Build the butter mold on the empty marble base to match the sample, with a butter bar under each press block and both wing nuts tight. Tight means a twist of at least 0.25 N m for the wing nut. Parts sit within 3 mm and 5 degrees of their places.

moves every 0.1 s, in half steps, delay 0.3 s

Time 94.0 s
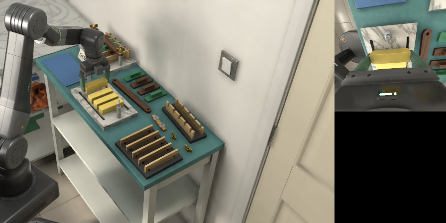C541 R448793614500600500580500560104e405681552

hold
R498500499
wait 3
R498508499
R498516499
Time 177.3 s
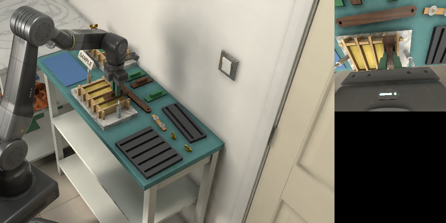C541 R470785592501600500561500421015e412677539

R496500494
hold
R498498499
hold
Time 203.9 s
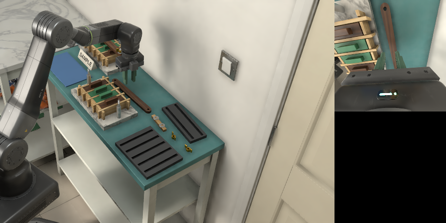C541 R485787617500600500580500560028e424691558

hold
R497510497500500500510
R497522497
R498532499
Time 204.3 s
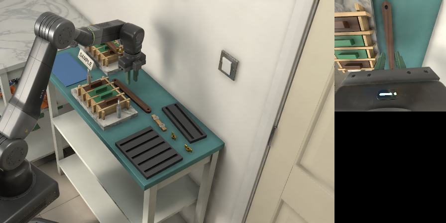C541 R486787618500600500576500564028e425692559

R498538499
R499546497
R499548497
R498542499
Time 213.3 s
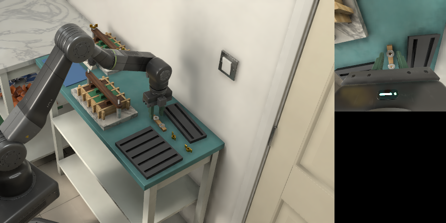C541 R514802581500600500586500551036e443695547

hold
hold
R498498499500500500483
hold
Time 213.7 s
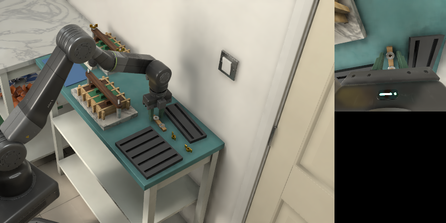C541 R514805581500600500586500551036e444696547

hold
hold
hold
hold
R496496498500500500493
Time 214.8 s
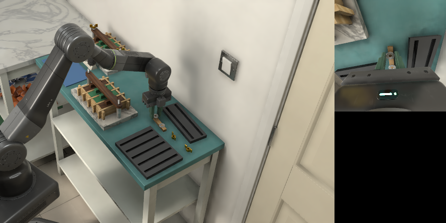C541 R513801582500600500586500551024e442694546

R418458546
R415464549500502500500
R415472549
R413474548
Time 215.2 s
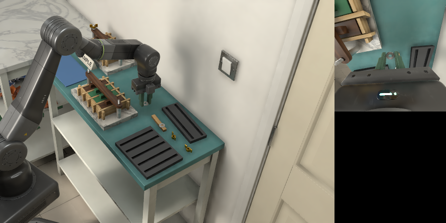C541 R498790591500600500586500551024e428686546

R412474550
R412476550
R413478548
R415478549
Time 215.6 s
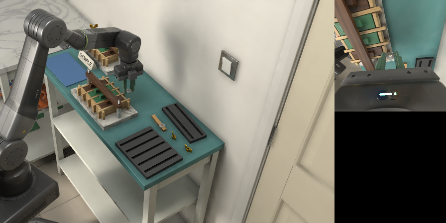C541 R482784601501600500586499550024e419683547

R414478551
R415480549
R421482545
R430486538
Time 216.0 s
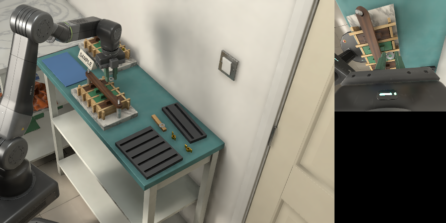C541 R460779614501600500586500550024e407680548

R445496529
R459504522
R474508515
R486506507500502500500
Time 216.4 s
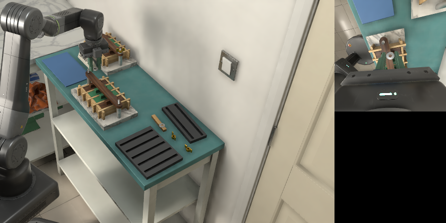C541 R444776623501600500586500551024e401679550

R493504501
hold
hold
hold
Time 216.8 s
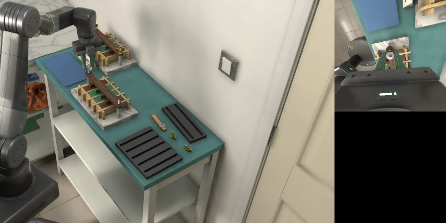C541 R439777626500600500587500550024e400680552

hold
hold
R502498494
hold
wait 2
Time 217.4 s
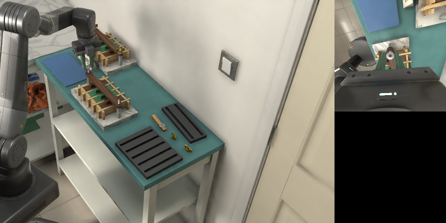C541 R439777626500600500587500550024e400680552

R500510500
R500520500
R500522500
R499518497
R499514497
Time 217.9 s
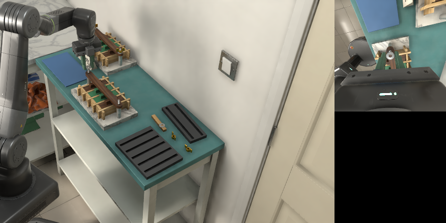C541 R439779626500600500587500550024e400681553

R501510498
R501506498
R499504497
hold
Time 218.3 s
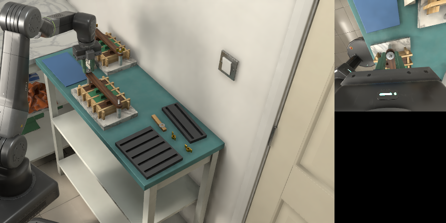C541 R439783626500600500587500550024e401682554

hold
hold
R501500498500500500514
R501500498500500500510
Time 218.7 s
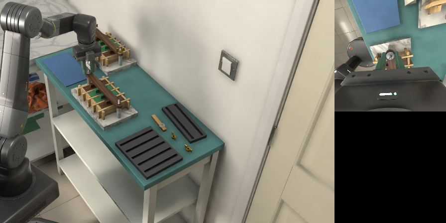C541 R439784626500600500587500550024e401682554

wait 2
R499488497
R499470497
R510458491
R531458478
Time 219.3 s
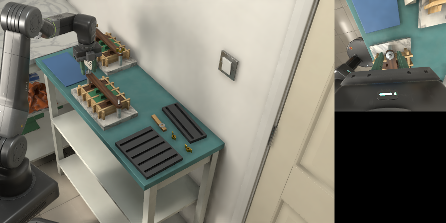C541 R439784626500600500587500550034e401682554

R553472461
R571494449
R582510443
R585516440500498500500
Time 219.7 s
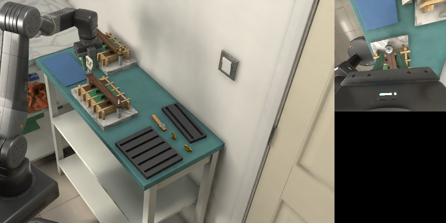C541 R444776623500600500587500550034e402679549

R584516439
R584516439
R583518441
R583522441
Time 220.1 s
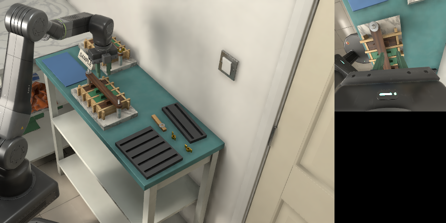C541 R462778611500600500586500551034e410680546

R582524443
R582526443
R580528442
R580528442
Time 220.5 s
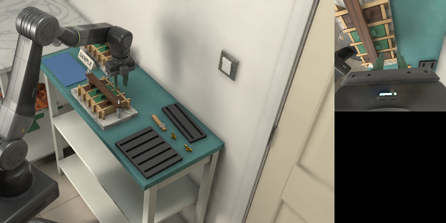C541 R480783598500600500586500551034e419682544

R580530442
R581530445
R576528447
R568524450
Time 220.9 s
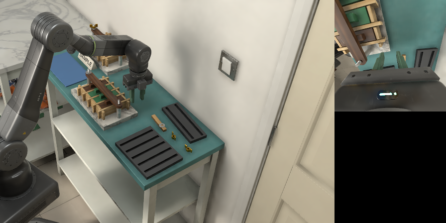C541 R498790586500600500586500551034e431686543

R556520458
R543516468
R531510478
R517504485500498500500
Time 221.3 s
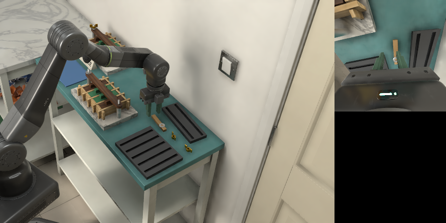C541 R514796575500600500586500551034e442692542

R508502492
hold
hold
hold
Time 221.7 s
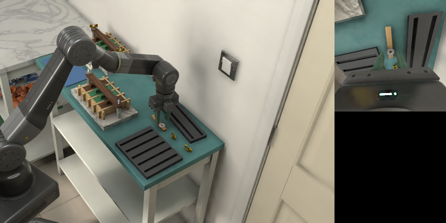C541 R521798570499600500586500551034e446694541

hold
hold
R495498502
hold
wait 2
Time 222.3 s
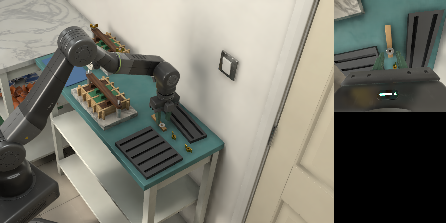C541 R521798570500600500586500551034e446694541

R499510497
R499522497
R499526497
R498520499
R498514499
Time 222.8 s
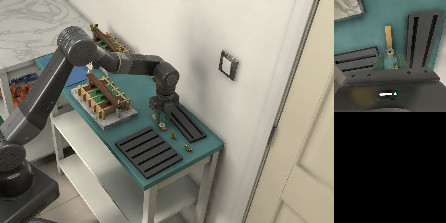C541 R521800570500600500586500551034e446695541

R497508501
hold
hold
hold
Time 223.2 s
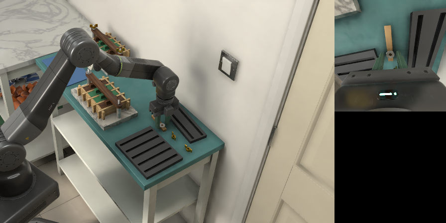C541 R521804570500600500586500551034e447696542

R498498499501500498485
hold
hold
hold
hold
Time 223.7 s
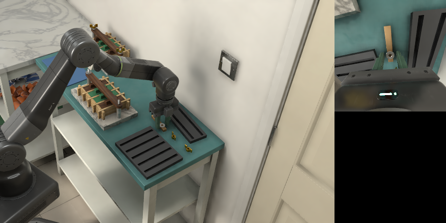C541 R521805570500600500586500551034e447696542

hold
R494490498500500500493
R492474499500502500504
R480458502500504500500
R463450506500506500500
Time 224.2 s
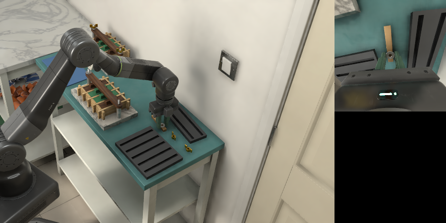C541 R521804570500600500586500551024e447696542

R445446508500508500500
R431444510500512500500
R424442510500514500500
R422442511500514500500
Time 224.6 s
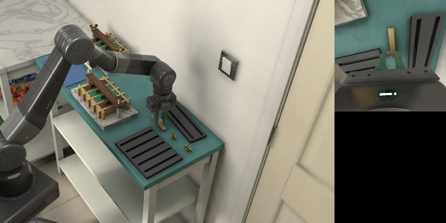C541 R515796571500600500588500548024e439689540

R422444511499514502500
R422446511499512502500
R424454512500512500500
R424468510500512500500
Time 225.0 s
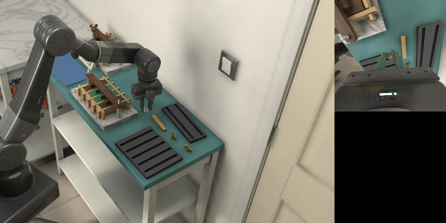C541 R499783574501600500592499539024e424680535

R434486507499512502500
R449502507499510502500
R465510505
R478510502502504501500
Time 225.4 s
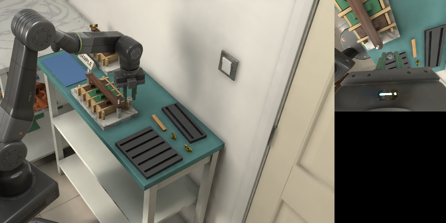C541 R484775576501600500595499531024e415675531

R489506500
hold
hold
hold
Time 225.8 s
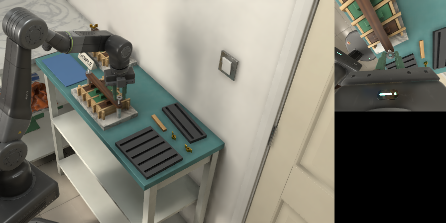C541 R476777577500600500597500526024e410674530

hold
hold
hold
R499500497
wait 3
R498508499
R498518499
R498522499
R498520499
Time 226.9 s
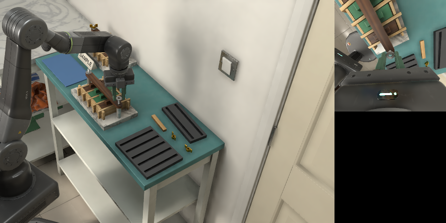C541 R476778577500600500597500526024e411674530

R498516499
R498512499
R498506499
R498504499
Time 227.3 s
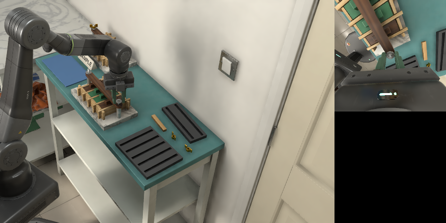C541 R476782577500600500597500526024e412675532

hold
hold
hold
R498498499500500500515
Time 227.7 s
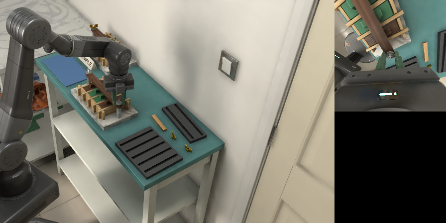C541 R476784577500600500597500526024e413675532

R498498499500500500510
hold
hold
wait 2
R499492497
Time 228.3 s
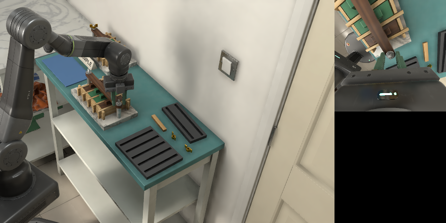C541 R476784577500600500597500526039e413675532

R499476497
R509462495
R526456489
R550470479500498500500
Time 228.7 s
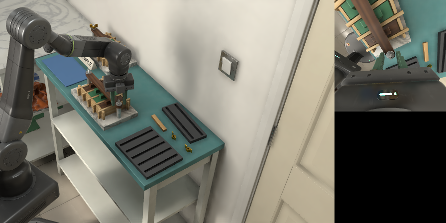C541 R476783577500600500597500526034e412674531

R571498471
R583524467498498499500
R585534466498496499500
R584538465
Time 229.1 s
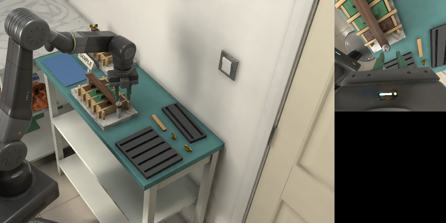C541 R484776574500600500596500527034e416675530

R582538465501498498500
R581538466501498498500
R583538467501498498500
R580536468
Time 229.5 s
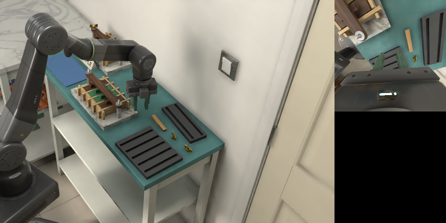C541 R503784567500600500596501528034e430682533

R571532471500498500500
R557526476
R544520482501498498500
R532514485
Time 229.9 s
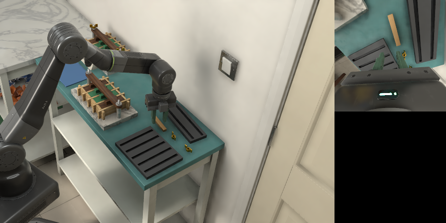C541 R521792560500600500595500530034e445691535

R521508491
R510502496
hold
hold
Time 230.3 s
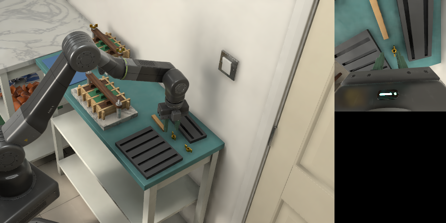C541 R530797556500600500595500531034e451696534

hold
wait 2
R496498500
hold
R497498501
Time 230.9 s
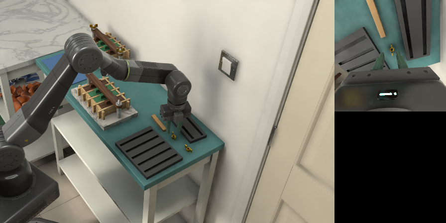C541 R531797556500600500595500531034e451696534

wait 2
R501510503498498499496
R507520505
R505524504
R500520500
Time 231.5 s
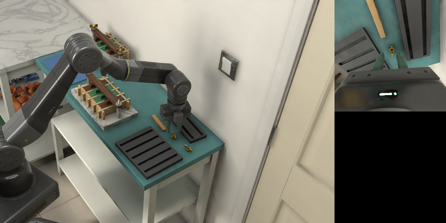C541 R532798556500600500595500532034e452696535

R496520498
R498520499
R498518499
R498514499
